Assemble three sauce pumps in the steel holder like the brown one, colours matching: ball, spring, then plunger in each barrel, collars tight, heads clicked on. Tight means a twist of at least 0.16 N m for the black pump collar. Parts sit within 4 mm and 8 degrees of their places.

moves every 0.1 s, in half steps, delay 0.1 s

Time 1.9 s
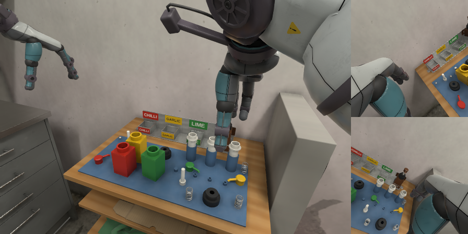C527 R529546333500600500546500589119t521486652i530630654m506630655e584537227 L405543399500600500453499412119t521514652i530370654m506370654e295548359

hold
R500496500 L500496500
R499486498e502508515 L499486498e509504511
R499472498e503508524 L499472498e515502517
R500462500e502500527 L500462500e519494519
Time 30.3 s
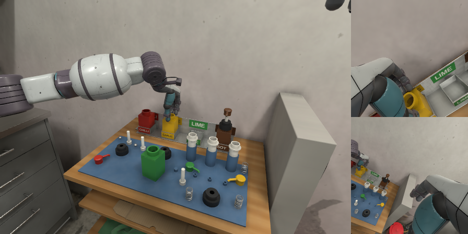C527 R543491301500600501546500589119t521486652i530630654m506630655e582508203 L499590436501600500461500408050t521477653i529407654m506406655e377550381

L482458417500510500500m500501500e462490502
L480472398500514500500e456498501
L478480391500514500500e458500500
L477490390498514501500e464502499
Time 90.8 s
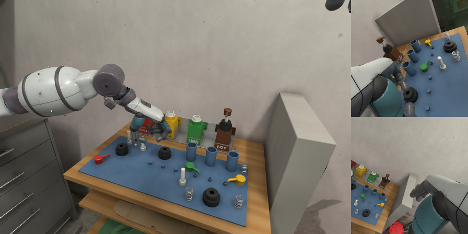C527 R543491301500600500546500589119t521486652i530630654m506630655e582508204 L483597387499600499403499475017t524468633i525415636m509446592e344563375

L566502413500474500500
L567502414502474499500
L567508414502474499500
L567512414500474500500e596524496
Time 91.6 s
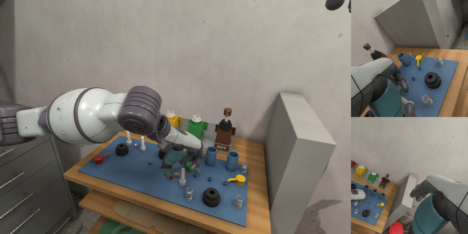C527 R543491301500600500546500589119t521486652i530630654m506630655e582508204 L510601352499600499418499442017t524468633i525415636m509446592e379572374

L516528481e522518489
L504510495
hold
hold
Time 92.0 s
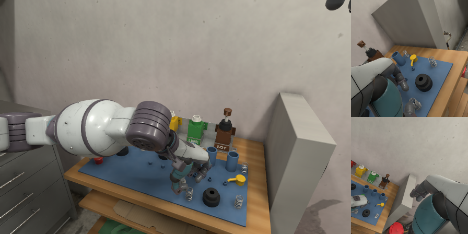C527 R543491301500600501546500589119t521486652i530630654m506630655e582508204 L514606348499600499421499439017t524468633i525415636m509446592e386576372

L497518499
L495534499
L495538499
L498528501502498499500
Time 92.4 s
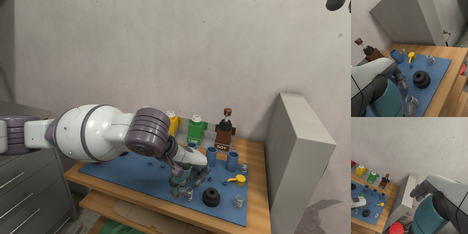C527 R543491301500600501546500589119t521486652i530630654m506630655e582508203 L513610348499600499421499439017t524468633i525415636m509446592e385578371

L498518501
hold
hold
hold
Lt500496500i501504500
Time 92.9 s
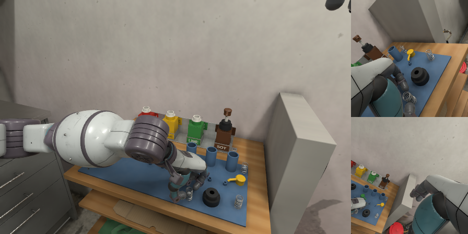C527 R543491301500600501546500589119t521486652i530630654m506630655e582508204 L513613348500600500422500438017t524468633i525415636m509446592e384580370

Lt500495500i501506500
hold
Li500506500
Li500506500
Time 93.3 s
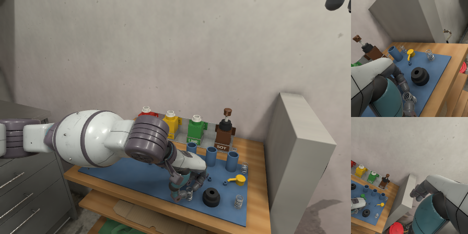C527 R543491301500600501546500589119t521486652i530630654m506630655e582508204 L513613348500600500422500438010t524463633i526421636m509446592e384580370

Lt500499500i501506500
Lt500498500i500501500
Lt500500499i500501498
Lt501498498i501503497m500500497
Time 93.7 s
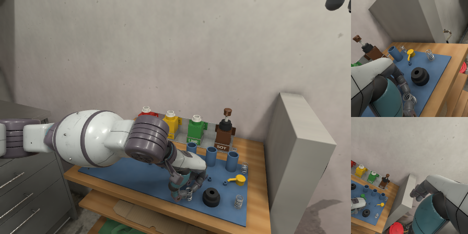C527 R543491301500600501546500589119t521486652i530630654m506630655e582508204 L513613348500600500422500438007t524463634i526425636m509446592e384580370

Lt501497498i501506497m500501496
Li501505498
Lt500495499i500505499m500500496
Li501505499m500500496
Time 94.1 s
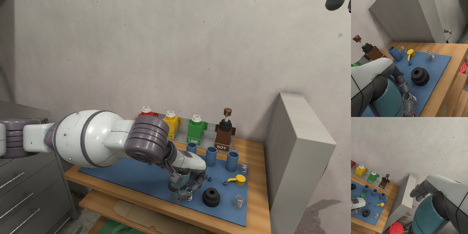C527 R543491301500600501546500589119t521486652i530630654m506630655e582508204 L513613348500600500422500438006t524463632i527427634m509446589e384580370

Lm500500496
Lt501494498i501506498m500500496
L500488500
L501466502m500500496
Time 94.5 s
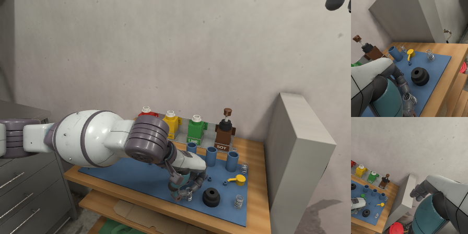C527 R543491301500600501546500589119t521486652i530630654m506630655e582508204 L513613348500600500422500438006t524462633i527427635m509446583e384580370

L500440512e508464516
L496422528e502450522
L492414549m500499498
L488422566
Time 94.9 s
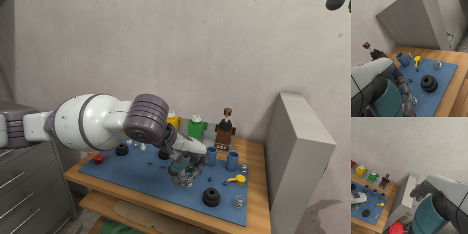C527 R543491301500600501546500589119t521486652i530630654m506630655e582508204 L512600352500600500422500438005t524462633i527427636m509446580e385574373

L485436579500500500500
L484446589502500499500
L483456595e465464516
L484460597501500497500e466466514
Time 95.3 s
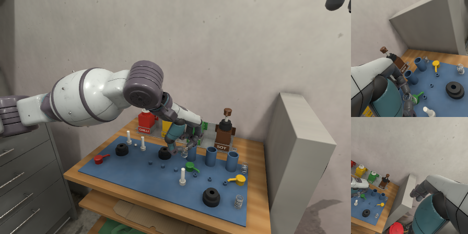C527 R543491301500600501546500589119t521486652i530630654m506630655e582508203 L509587369500600501422500438006t524462633i527427636m509445579e380566377

L482468600501500497500e467474511
L483472602502500496500e471480506
L481480603e473484505
L483482602e477482505
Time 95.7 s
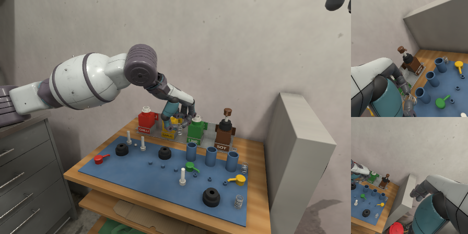C527 R543491301500600501546500589119t521486652i530630654m506630655e582509204 L506581390501600501421502438006t524462633i527427636m509445579e374560379

L481488603502498499500e482486504
L482488605503498498500e486486504
L482496605e488490503
L482498605502500496500e492490502
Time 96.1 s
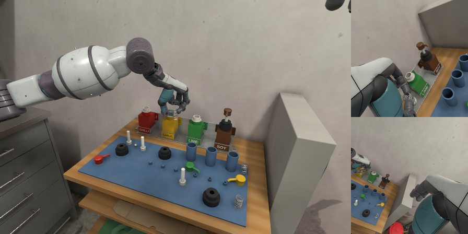C527 R543491301500600501546500589119t521486652i530630654m506630655e582508203 L502578412502600502422503438006t524462633i527427636m509445579e370556380

L483502599
L484508592
L486518574503498498500
L491524550
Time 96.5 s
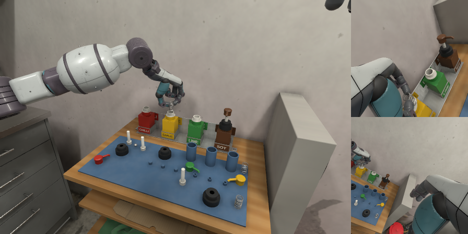C527 R543491301500600501546500589119t521486652i530630654m506630655e582508204 L499579433503600502422504438006t524462633i527427636m509445579e370554381

L497522525
hold
hold
hold
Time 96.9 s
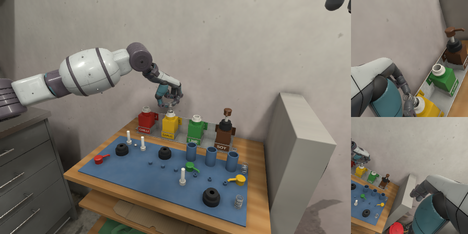C527 R543491301500600501546500589119t521486652i530630654m506630655e582508204 L498582438504600503422505437006t524462633i527427636m509445579e370555380

hold
L503502501498500501500
L504504502498500504500
L504508502498500504500
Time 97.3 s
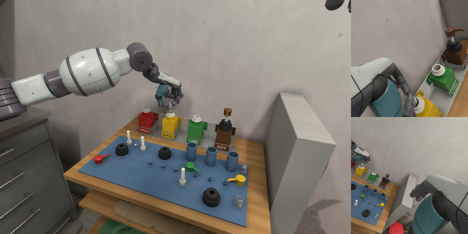C527 R543491301500600501546500589119t521486652i530630654m506630655e582508204 L498583438503600503422505437006t524462633i527427636m509445579e371555380

L501510502
L500512500
L499510498
hold
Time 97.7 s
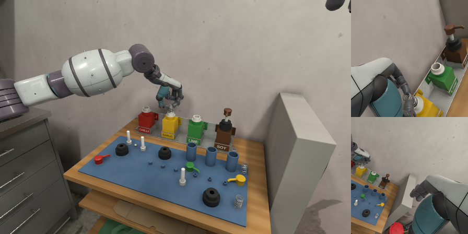C527 R543491301500600501546500589119t521486652i530630654m506630655e582508204 L499585438502600502422503437006t524462633i527427636m509445579e372556380

L500502500
hold
hold
L500512500
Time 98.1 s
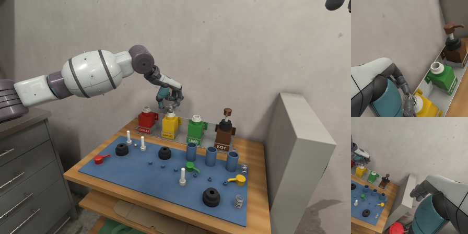C527 R543491301500600501546500589119t521486652i530630654m506630655e582508204 L499585438502600502422503437006t524462633i527427636m509445579e372556380

L500524500
L500520500
hold
L500498500
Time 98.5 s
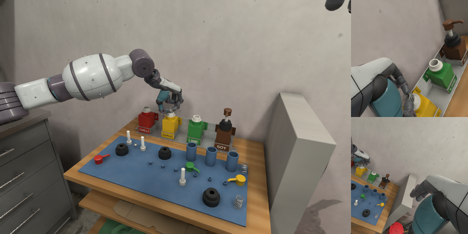C527 R543491301500600501546500589119t521486652i530630654m506630655e582508203 L499589438502600502422503437006t524462633i527427636m509445579e372558380

hold
Lt502496499i501504498m500499500
Lt500499500i500501500
Lt500501500i500499500m500501500
Lm500501500
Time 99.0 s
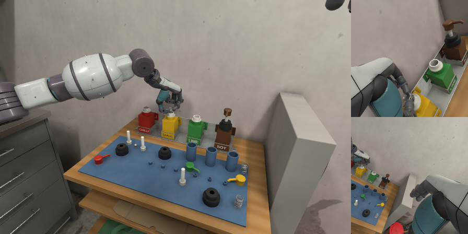C527 R543491301500600501546500589119t521486652i530630654m506630655e582508203 L499589438502600502422503437007t524463633i527426636m509444579e372558380

Li500499499
Lt500501500
Lt500504500i500497500
Lt500507502i499492500m500500504
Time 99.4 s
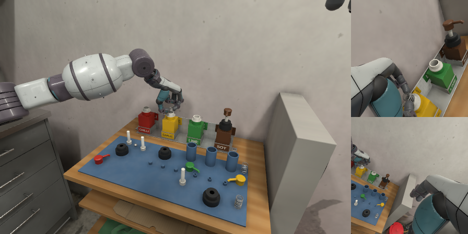C527 R543491301500600501546500589119t521486652i530630654m506630655e582508204 L499588438502600502422503437009t524464633i527425635m509445579e372558380

Lt500505500m500500507
Lt500501500m500499509
Lt500497499i500499500m500500508
Lt500496500m500500507
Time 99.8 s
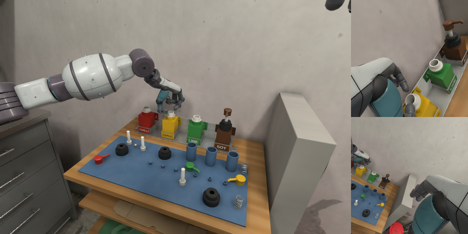C527 R543491301500600501546500589119t521486652i530630654m506630655e582508204 L499588438502600502422503437018t524469633i526417636m509445587e372558380

hold
hold
L508488486t500502500i499498500
L517476466500502500500e505488504
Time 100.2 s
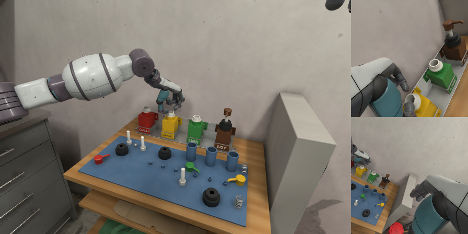C527 R543491301500600501546500589119t521486652i530630654m506630655e582508203 L499588438502600502422503437014t524466633i526418636m509445592e372558380

L532478441e511490503
L543490420498504501500e519500500
L550500406e526508496
L549506404498504501500
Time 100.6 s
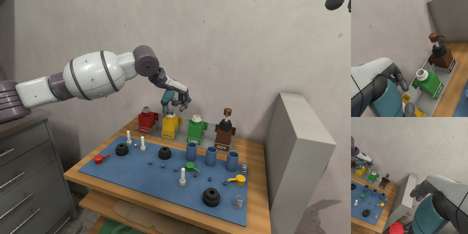C527 R543491301500600501546500589119t521486652i530630654m506630655e582508204 L506585424502600502421503439017t524468633i525416636m509445592e374557380

L549508404498504501500
L550512406498504501500
L552510405498504501500
L550512406499504503500e542508493
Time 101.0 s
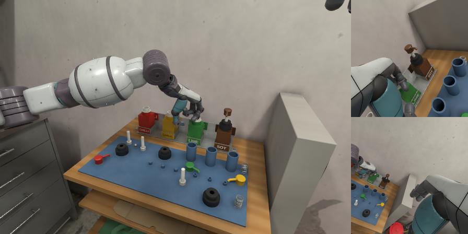C527 R543491301500600501546500589119t521486652i530630654m506630655e582508203 L516587404502600501419502441017t524468633i525416636m509445592e381560379

L549514404499504503500e544508492
L550516406498504501500e548510490
L549518404498506501500
L550520406
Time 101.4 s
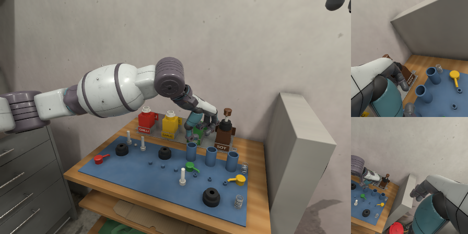C527 R543491301500600501546500589119t521486652i530630654m506630655e582508203 L526590384501600501418501443017t524468633i525416636m509445592e390562377

L550520406500504500500
L549522407500504500500
L549524407498504501500e557512479
L549528407498504501500e558512476
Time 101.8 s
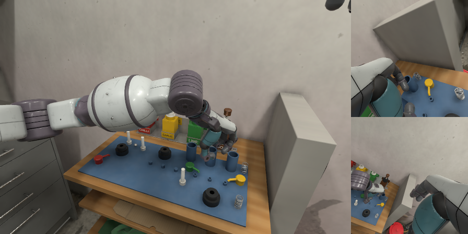C527 R543491301500600500546500589119t521486652i530630654m506630655e582508204 L537594364501600500416501446017t524468633i525416636m509445592e402566373

L546532411500504500500e556518473
L544538415500504500500e552524470
L534544433e540524473
L524544455498502501500
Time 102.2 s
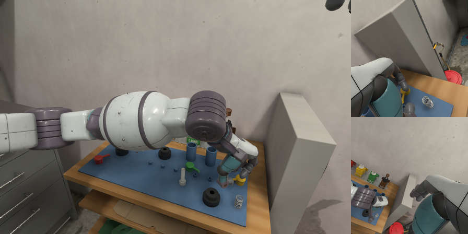C527 R543491301500600500546500589119t521486652i530630654m506630655e582508204 L546601345500600500415500448017t524468633i525416636m509445592e413570367

L511530479
hold
L500500500
hold
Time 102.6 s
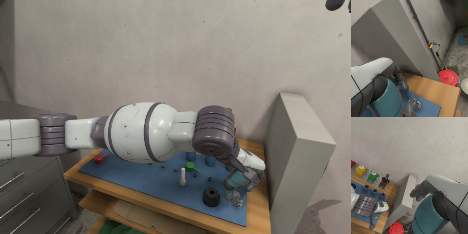C527 R543491301500600501546500589119t521486652i530630654m506630655e582508203 L548606341499600500414499448017t524468633i525416636m509445592e417573364

L500502500
L498516501
L496530500
L496536500
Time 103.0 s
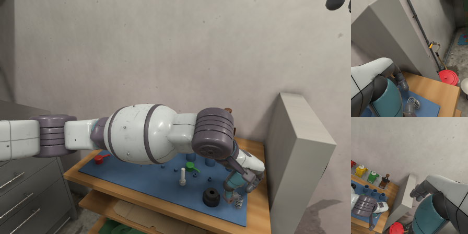C527 R543491301500600501546500589119t521486652i530630654m506630655e582508203 L548608341499600499414499448017t524468633i525416636m509445592e417573364

L498528501
L500516500
hold
L501500497
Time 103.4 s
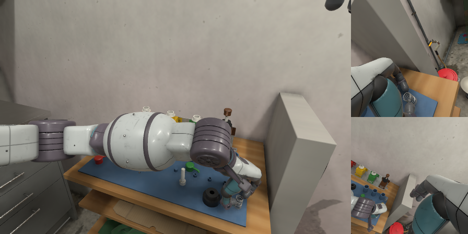C527 R543491301500600501546500589119t521486652i530630654m506630655e582508203 L548613341499600499414499448017t524468633i525416636m509445592e415577363

hold
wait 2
Lt500496500i500504500
Lt500495500i501506500
hold
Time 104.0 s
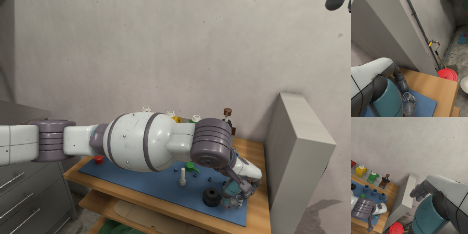C527 R543491301500600501546500589119t521486652i530630654m506630655e582508203 L548613341499600499414499448016t524467633i525416636m509445592e415577363

Li501506500
Li501505500
Lt500499500i500505500
Lt500498500
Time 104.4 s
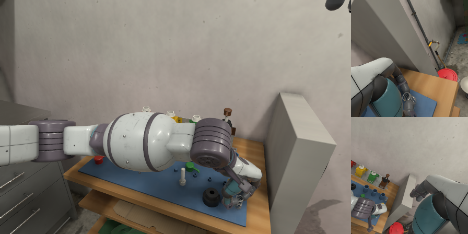C527 R543491301500600501546500589119t521486652i530630654m506630655e582508203 L548613341499600499414499448008t524463633i527424636m509445592e415577363

Lt500500499i500502499
Lt501498498i501503498m500500497
Lt501496498i501505497m500501496
hold
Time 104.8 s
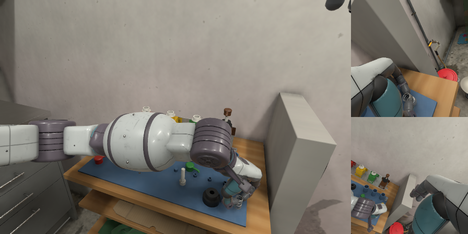C527 R543491301500600501546500589119t521486652i530630654m506630655e582508203 L548613341499600499414499448007t524463633i527426635m509445592e415577363

Lt500494499i501506498m500500496
Lm500500496
Lm500500496
Lm500500496
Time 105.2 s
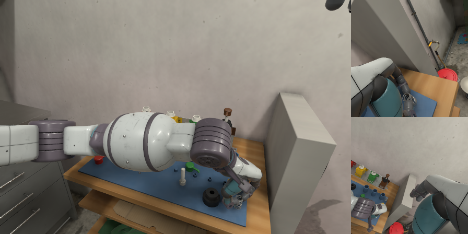C527 R543491301500600501546500589119t521486652i530630654m506630655e582508203 L548613341499600499414499448006t524462633i527427635m509446586e415577363

L498488504
L495464510m500500496
L482446528e484468524
L461440552502500499500e461464533
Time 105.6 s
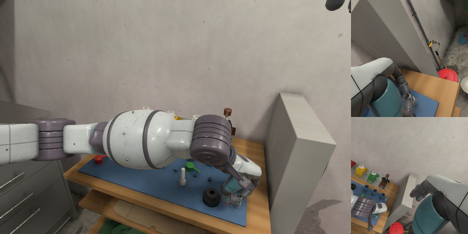C527 R543491301500600501546500589119t521486652i530630654m506630655e582508203 L547610342499600499414499448006t524462633i527427635m509446582e415575364

L445446576m500499498e440470536
L439452584e430474536
L437462588499500498500e426478533
L437464588e426478529
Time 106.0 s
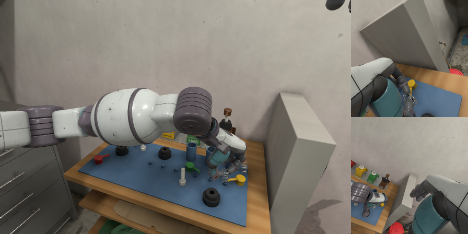C527 R543491301500600501546500589119t521486652i530630654m506630655e582508203 L537599356500600500414500448006t524462633i527427635m509445579e404569371

L436468591e426480524
L435470589e428480520
L433474590502498499500e429478518
L434474592
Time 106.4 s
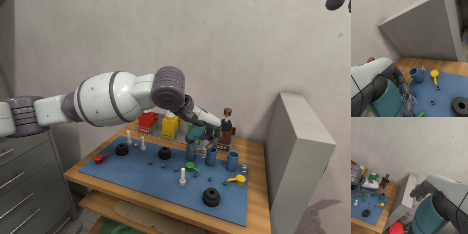C527 R543491301500600501546500589119t521486652i530630654m506630655e582509204 L524592374501600500414501448006t524462633i527427635m509445579e389565376

L434476592
L434478592
L434480592
L434480592501500497500e438482505
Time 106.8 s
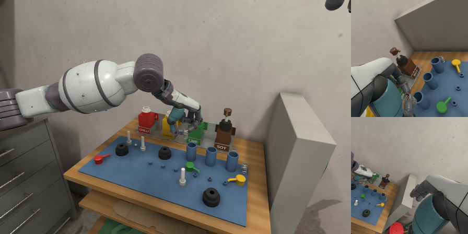C527 R543491301500600501546500589119t521486652i530630654m506630655e582508203 L510587394502600501415502448006t524462633i527427635m509445579e375561379

L433482590e439482504
L431482591e444482501
L432484593502498499500e451484500
L432484593e455486499
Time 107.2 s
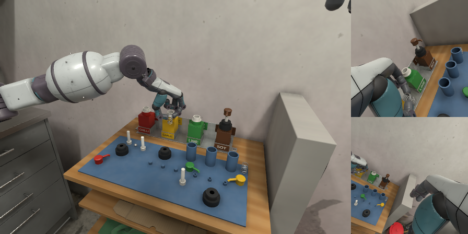C527 R543491301500600501546500589119t521486652i530630654m506630655e582508203 L496583413503600501415503448006t524462633i527427635m509445579e362558379

L434490592t502494498m500499500e460488499
L434490592502500499500e464488499
L434492592e468488498
L437496585e475492497
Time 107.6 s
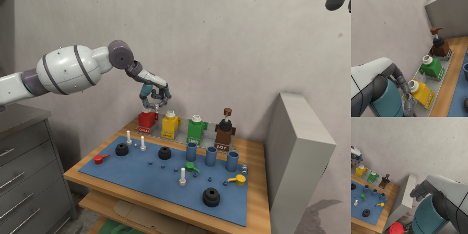C527 R543491301500600501546500589119t521486652i530630654m506630655e582508204 L483580433504600502415504448006t524462633i527427635m509444579e354555379

L448504569502498499500e482496497
L466514549e486502497
L480518529502500499500
hold
